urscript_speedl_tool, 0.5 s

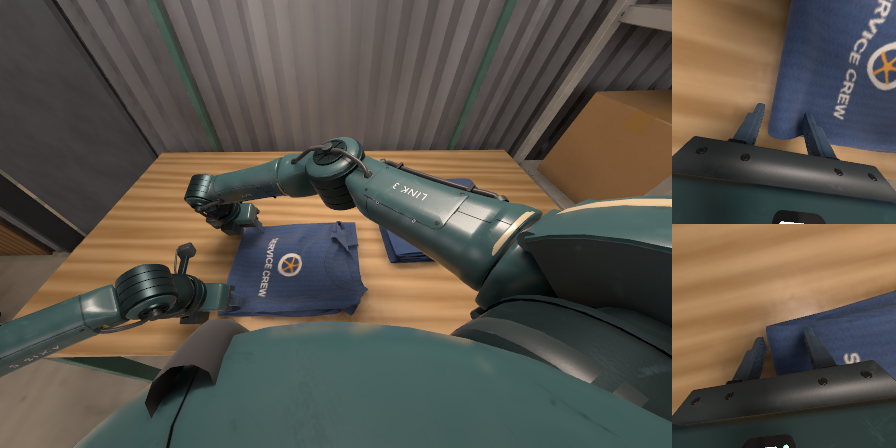R -245 502 420, 10 94 31, 99 -10 -2, 52. L -248 502 209, 9 94 32, 100 -9 -2, 52. Base. Head -26 49. Camera 1321, 0 75 66, 100 0 0

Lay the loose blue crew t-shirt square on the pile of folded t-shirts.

speedl(in_tool([0.001, 0.013, 0.002, -0.01, -0.01, 0.00]), a=5) # right
rq_move(182) # right
speedl(in_tool([0.000, 0.013, 0.003, -0.01, 0.01, 0.00]), a=5) # left
rq_move(182) # left
set_base([0.000, 0.000, 0.000])
set_head([0.00, 0.00])
